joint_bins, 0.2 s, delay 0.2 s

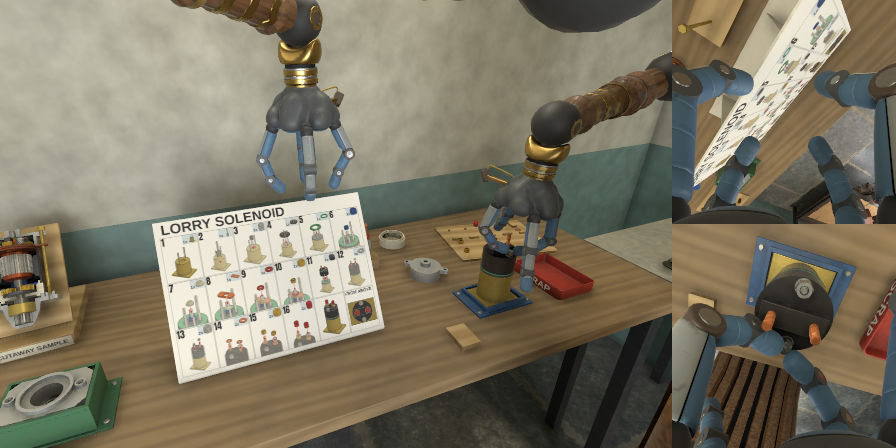R joints 37 72 -118 137 -128 80 45, 378 -28 139, 6 11 -99, -48 -87 -13, 8, tips 0 -14 161, 131 0 170, 0 13 160, -129 0 171. L joints 78 98 -99 129 -90 78 -49, 504 384 319, 0 0 -100, -17 -99 0, 83, tips 0 51 179, 52 0 179, 0 -51 178, -52 0 179. Torso joints 456. Base. Camera -191 553 569, 86 -28 -43, -32 -95 -3

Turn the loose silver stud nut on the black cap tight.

104 144 125 120 146 128 63 16 128 127 128 128 128 128 128 128 128 128 128 128 128 128 128 128 127 128 128 109 128 128 128 128 128 128 128 128 128 128 128 128 129 128 128 128
